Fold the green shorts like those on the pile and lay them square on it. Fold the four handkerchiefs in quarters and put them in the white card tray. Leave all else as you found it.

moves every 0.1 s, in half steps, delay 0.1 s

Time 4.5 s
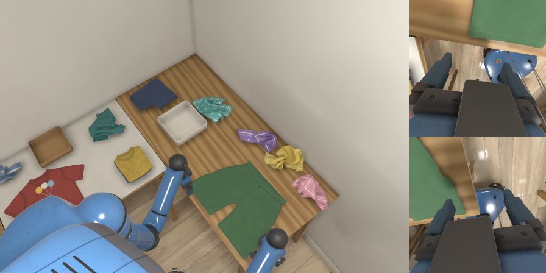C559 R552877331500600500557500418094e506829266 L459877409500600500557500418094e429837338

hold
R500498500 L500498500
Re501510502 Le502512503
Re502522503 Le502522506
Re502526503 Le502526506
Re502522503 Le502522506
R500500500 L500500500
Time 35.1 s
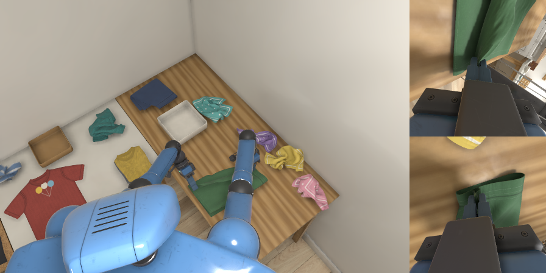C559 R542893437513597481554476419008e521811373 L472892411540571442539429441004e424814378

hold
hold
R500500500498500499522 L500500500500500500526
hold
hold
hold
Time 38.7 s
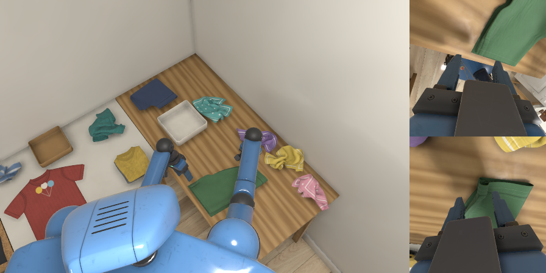C559 R537880443497600503582504442054e522821363 L461878421531594483576465445060e417832357

R510502486497464497500 L485496500504462501500
R510500486499464498500 L485496502504462501500
R511500489499464498500 L485494502504464499500
R511500489499464498500 L484496500503464497500
R510502488498466499500 L484500498502466492500
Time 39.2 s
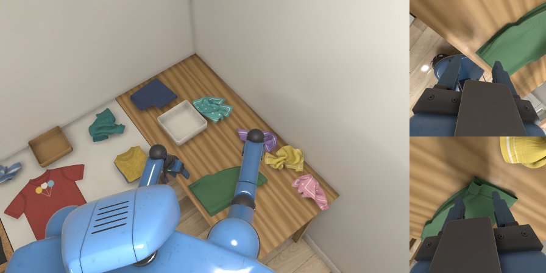C559 R541881440499600500597501474054e523822362 L456876422534594499591467474060e413837349

R507504489499468502500 L485502494502470486500
R509506490499468504500 L486502492501470480500
R509508490499468504500 L486504492502470478500
R507508489499468504500 L486504492502472478500
R507508489498468506500 L484504491502472478500
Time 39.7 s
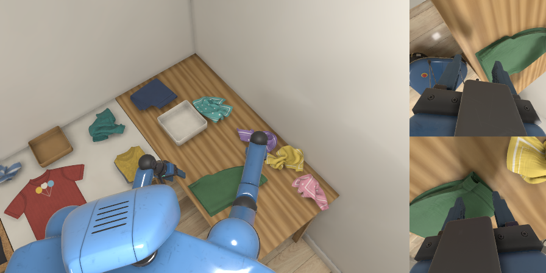C559 R543883437497600499600503506054e524823361 L452877420547587513588452501060e407841338

R507506491498470506500 L483502493502470478500
R508506492501470504500 L483502493502470478500
R509508490499468504500 L483504493502470478500
R507508489498468506500 L483504493502470478500
R507506489498468506500 L483502493502472478500
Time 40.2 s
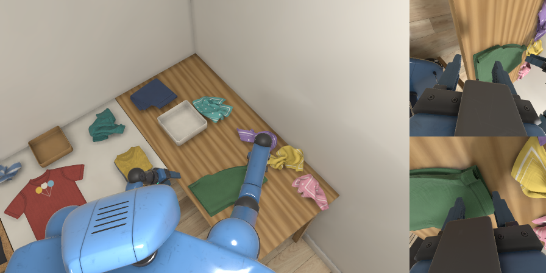C559 R545885434492600496593509536054e526823360 L447878418559575530571434524060e403844324

R509506490499470504500 L483502493502472478500
R506504493499476504500 L485502494501476482500
R504502495499482502500 L491500495501484488500
R503502497 L494500498502492494500
R501502498500498500500
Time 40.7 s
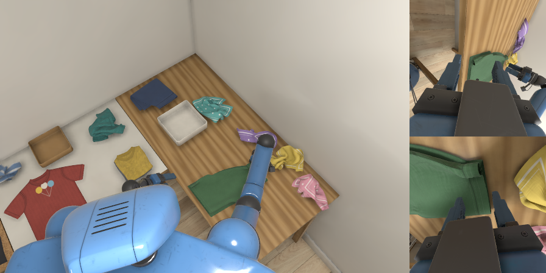C559 R547886432490599493582512557054e528822361 L444879417563564543553424536060e401844312

R500500500
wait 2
R500504500
R498512499
R498520499
R499526498
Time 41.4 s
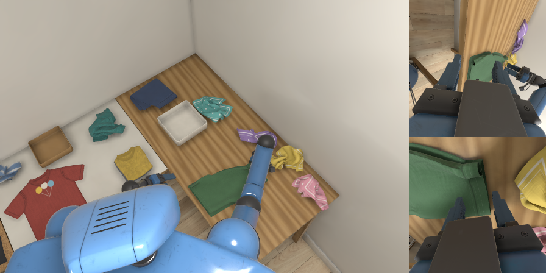C559 R547888432490599493582512557054e528822361 L444879417563564544553423536060e401844311

R499528498
R498528499
R500522500
R501514498
R501508498
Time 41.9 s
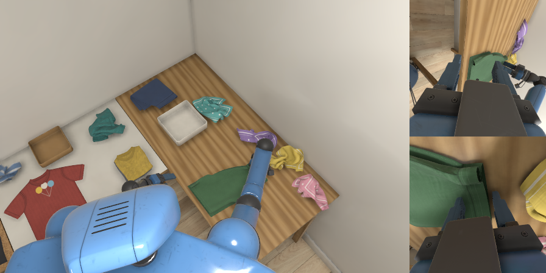C559 R547896432490599493582512557054e528821362 L444879417563564544553423536060e401844311

R500502500
hold
hold
R498502499
R498506499
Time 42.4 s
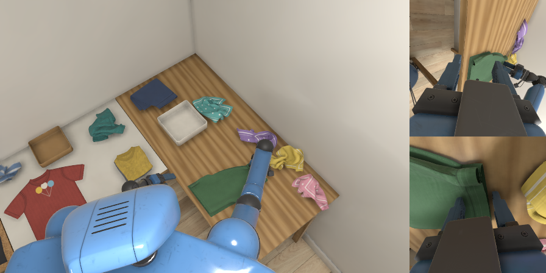C559 R547896432490599493582512557054e528821362 L444879417563564544553423536060e401844311

R500506500
hold
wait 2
R500504500499500502483
R499504498
R495504496497500503500
